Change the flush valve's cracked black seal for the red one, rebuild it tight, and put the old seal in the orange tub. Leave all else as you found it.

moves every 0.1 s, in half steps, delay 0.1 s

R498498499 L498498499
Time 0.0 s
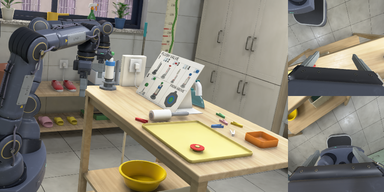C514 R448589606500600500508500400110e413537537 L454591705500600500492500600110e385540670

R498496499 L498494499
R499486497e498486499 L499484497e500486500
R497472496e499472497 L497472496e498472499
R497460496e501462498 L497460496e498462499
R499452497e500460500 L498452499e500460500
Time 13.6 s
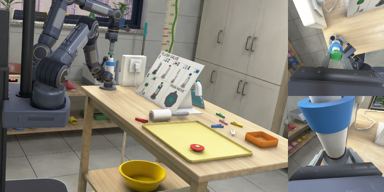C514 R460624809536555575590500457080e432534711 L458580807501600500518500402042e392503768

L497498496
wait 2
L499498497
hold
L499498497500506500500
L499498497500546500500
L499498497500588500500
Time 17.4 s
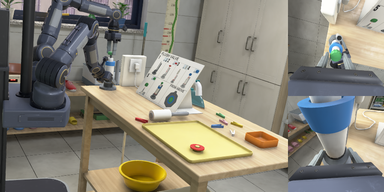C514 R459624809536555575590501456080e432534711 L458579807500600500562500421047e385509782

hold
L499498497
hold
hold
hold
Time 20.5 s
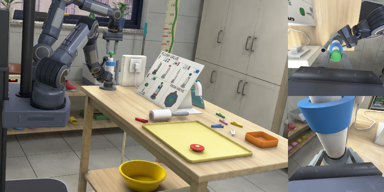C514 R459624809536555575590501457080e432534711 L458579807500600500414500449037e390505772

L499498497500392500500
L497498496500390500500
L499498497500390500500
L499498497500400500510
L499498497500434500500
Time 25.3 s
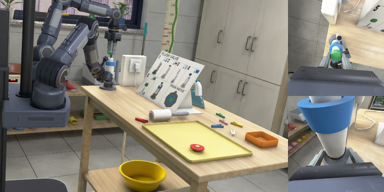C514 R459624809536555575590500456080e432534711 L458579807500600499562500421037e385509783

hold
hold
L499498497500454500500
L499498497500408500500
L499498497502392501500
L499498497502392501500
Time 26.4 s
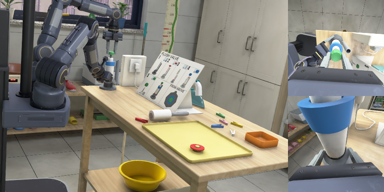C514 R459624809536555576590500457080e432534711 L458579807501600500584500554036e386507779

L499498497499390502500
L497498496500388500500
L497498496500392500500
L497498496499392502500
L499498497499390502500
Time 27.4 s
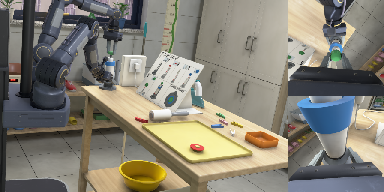C514 R459624809536555576590500457080e433534711 L458579807500600500413500549036e388505774

L499498497500390500500
L499498497500392500500
L499498497500392500500
L497498496500390500500
L497498496500392500500
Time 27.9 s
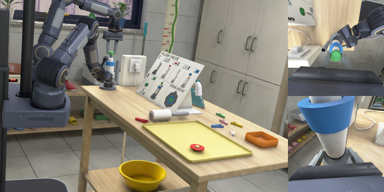C514 R459624809536555575590501457080e432534711 L458579807500600500414500449036e390504772

L499498497500390500500e504500497
L499498497500392500500
L499498497500390500500
L499498497500400500511
L499498497500436500500
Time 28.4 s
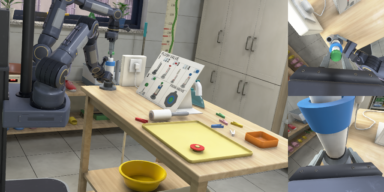C514 R459624809536555575590501456080e432534711 L458579807500600500499500400036e391504770

hold
hold
hold
hold
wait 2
L499498497500544500500
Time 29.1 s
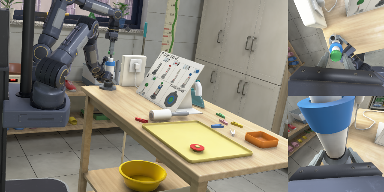C514 R459624809536555575590501456080e432534711 L458579807500600500517500401047e392504769

L499498497500588500500
L496498498501604498500
L497498496501606498500
L499498497500606500500
L499498497502606501500
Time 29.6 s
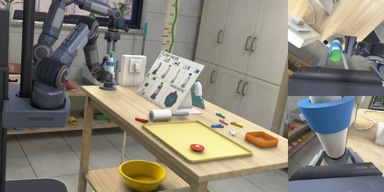C514 R459624809536555575590501456080e432534711 L458579807501600500447500415047e390504771

L499498497500608500500
L499498497500604500500
L498498499500606500500
L499498497500606500500
L499498497500606500500
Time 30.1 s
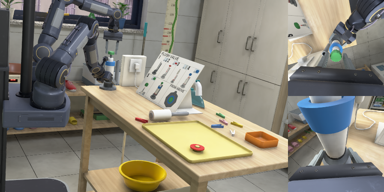C514 R459624809536555575590501456080e432534711 L458579807500600500400500500047e389505773

L497498496500608500500
L497498496500606500500
L499498497501606498500
L499498497501606498500
L499498497500606500500
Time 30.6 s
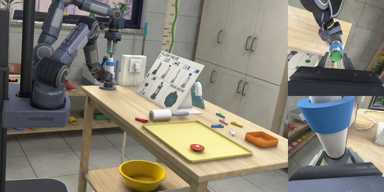C514 R459624809536555575590501456080e432534711 L458579807500600500446500584047e388506776

L499498497502606501500
L499498497502598501500
L499498497500562500500
L498498499
hold
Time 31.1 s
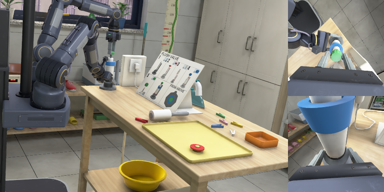C514 R459624809536555575590501456080e432534711 L458579807500600500529500596047e387506778

L499498497500500500480
hold
hold
hold
hold
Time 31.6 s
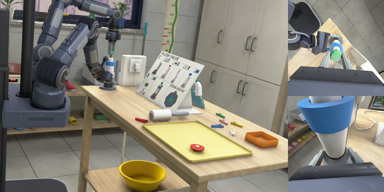C514 R459624809536555575590501456080e432534711 L458579807500600499531501595037e387507778

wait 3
L499498497500452500500
L499496497500406500500
L499496497500390500500
L497496496500390500500
L497496496502390501500
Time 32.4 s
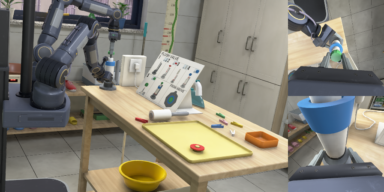C514 R460624809536555575590501457080e432534711 L459579807500600499476501597037e388506777

L499498497502388501500
L499498497500390500500
L498496499500390500500
L497496496500390500500
L497496496500390500500
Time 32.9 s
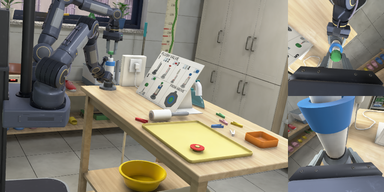C514 R459624809536555575590501457080e432534711 L458579807501600500404501528037e389505774

L499496497499388502500
L499498497499390502500
L499498497499390502500
L497496496500390500500
L497496496500388500500
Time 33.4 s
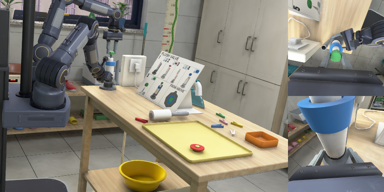C514 R459624809536555575590501457080e432534711 L459579807501600500427500431037e390504771

L497494496499396502500
L499484497499436502500
L499478497500476500500
L497482496
hold
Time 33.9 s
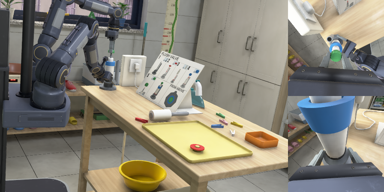C514 R460624809536555575590501456080e432534711 L458576807500600500490500400037e391503769

hold
hold
L509486482500508500500
L522476462500516500500
L537482436502526501500
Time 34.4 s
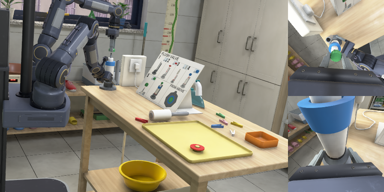C514 R459624809536555575590500456080e432534711 L460573805500600499486500401037e391503769

L548494419500532500500
L555502409500536500500
L554508411500536500500
L549522415500532500500
L549540415498530499500
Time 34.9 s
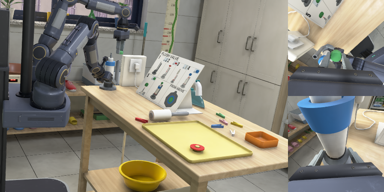C514 R460624809536555575590501456080e432534711 L474574783500600500456500410037e397504764

L540562430499520497500e539514493
L532582445501514498500
L522592460
L517596466
L514600471
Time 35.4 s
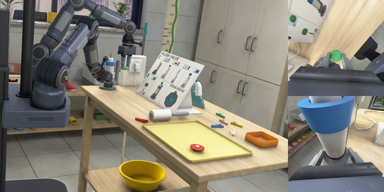C514 R459624809536555575590501456080e432534711 L483595767500600500444500417037e409507761

L513598473
L512598477
L509596482
L504586488500502500500
L501570494
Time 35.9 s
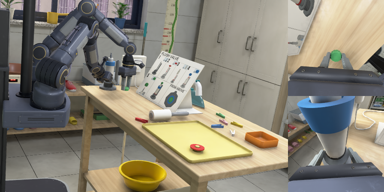C514 R459624809536555575590501456080e432534711 L487623762500600500444500417037e423515759

L499546497
L498526499501500498511
L498510499
L499502497
hold
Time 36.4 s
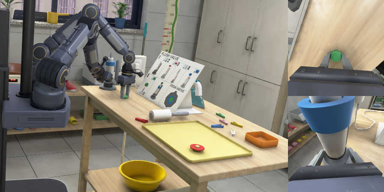C514 R459624809536555575590500456080e432534711 L487632762500600500443500418037e429520758

hold
hold
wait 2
L498472499
L498444499e474478507
L497420501
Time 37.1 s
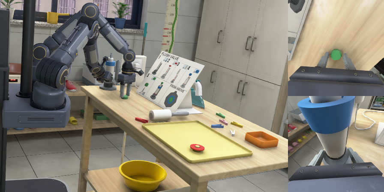C514 R460624809536555575590501457080e432534711 L487628762500600500443500418048e428519758

L495406506
L489398512
L486398520
L485400521
L485404521
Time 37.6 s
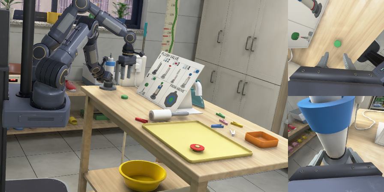C514 R459624809536555575590501456080e432534711 L484602766501600500443501418048e415510760

L481404524499498502500
L478406531499496502500
L471414544500490500500
L463428555500484500500
L455446567500476500500
